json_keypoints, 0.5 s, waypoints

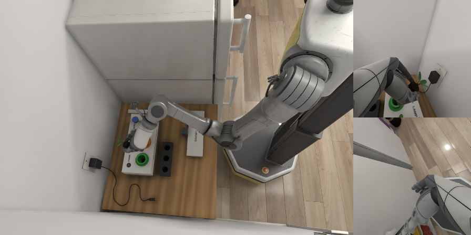R 118 -189 803, 81 51 -29, 7 -58 -81, 104, tips 9 -10 133, 25 112 135, 7 113 135, -11 113 131. L 603 529 1110, 64 27 -72, 34 -94 -4, 15, tips 15 -28 134, 17 -70 135, 7 -48 69, -11 -45 62. Base. Camera 182 645 2046, 27 -30 -92, -90 -41 -13
{"right": {"points": [21.0, -249.9, 837.5, 113.7, -153.1, 853.2, 123.0, -224.6, 752.8], "thumb": [8.8, -10.0, 133.1], "index": [24.9, 112.3, 134.9], "middle": [6.5, 112.7, 135.3], "ring": [-11.4, 113.1, 131.3]}, "left": {"points": [525.8, 497.0, 1195.7, 609.2, 512.7, 1109.0, 597.3, 545.4, 1110.5], "thumb": [14.9, -28.2, 133.8], "index": [16.7, -70.1, 135.2], "middle": [7.3, -48.4, 69.5], "ring": [-10.6, -44.8, 62.0]}, "base": [0.0, 0.0, 0.000]}

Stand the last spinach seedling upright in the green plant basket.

{"right": {"points": [20.7, -249.7, 837.5, 113.4, -152.9, 853.3, 122.8, -224.5, 752.8], "thumb": [8.8, -9.9, 133.1], "index": [24.9, 112.2, 134.9], "middle": [6.5, 112.7, 135.4], "ring": [-11.4, 113.1, 131.4]}, "left": {"points": [450.4, 547.3, 1123.1, 563.3, 535.7, 1082.9, 563.5, 555.7, 1082.9], "thumb": [14.8, -34.7, 133.1], "index": [16.7, -63.6, 134.2], "middle": [7.3, -48.5, 69.4]}, "base": [-0.1, 0.0, 0.000]}
